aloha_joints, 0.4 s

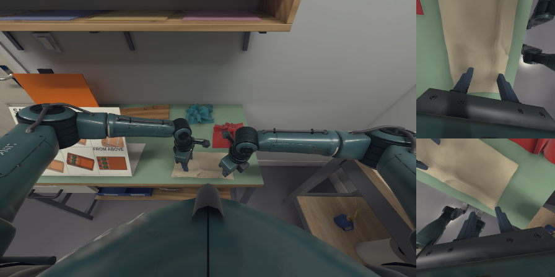R joints 70 36 -94 115 63 -77 43, 384 -86 81, 11 9 -99, 63 -78 0, 42. L joints 79 25 -109 91 80 -67 -33, 444 90 37, -1 -1 -100, -98 22 1, 54. Torso joints 469. Base. Head 0 48. Camera 108 0 575, 67 0 -74, 0 -100 0
[1.385, 0.436, -1.897, 1.586, 1.399, -1.170, -0.578, 0.49, 1.214, 0.628, -1.636, 2.008, 1.091, -1.342, 0.753, 0.38, 0.469, 0.000, 0.000, 0.000, 0.000, 0.837]

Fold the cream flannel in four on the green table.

[1.384, 0.386, -1.869, 1.479, 1.476, -1.178, -0.957, 0.49, 1.200, 0.572, -1.638, 1.994, 1.054, -1.365, 0.923, 0.41, 0.470, 0.000, 0.000, 0.000, 0.001, 0.837]
